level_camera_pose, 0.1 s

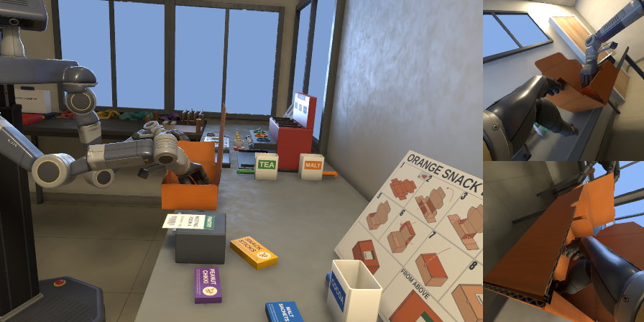R -118 407 1076, 50 86 9, -9 -5 99, 62, tips 11 11 124, 20 86 125, 4 88 125, -13 89 122, -27 91 109. L -235 333 1333, 52 65 -55, -37 75 55, 88, tips 15 5 124, 20 -97 126, 4 -98 125, -12 -99 122, -28 -99 105. Base. Camera 1204, 1 25 97, 100 -6 0
R471602519550586509491495599062t500500500i500500500m500500500r500500500l500500500 L441583583552565445463575555088t500500500i500500500m500500500r500500500l500500500 B500500500

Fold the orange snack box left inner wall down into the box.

R470604519549587508491495600067t504496500i501501500 L444580578548571448471568567089i500497499m501499500
